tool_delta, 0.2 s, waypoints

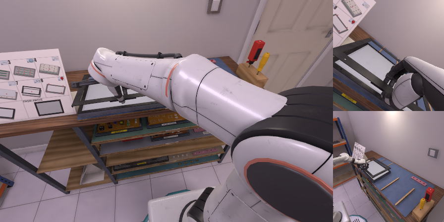R -202 441 518, 0 99 13, -21 -13 97, 23, tips 23 47 175, 33 91 178, 9 91 177, -14 61 79, -31 60 72. Base. Head -11 46. Camera 538, 0 72 70, 100 0 0

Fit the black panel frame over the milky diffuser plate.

R500499507501501498485t501513497i499491497m500492497r500500500l501500500 B500500500
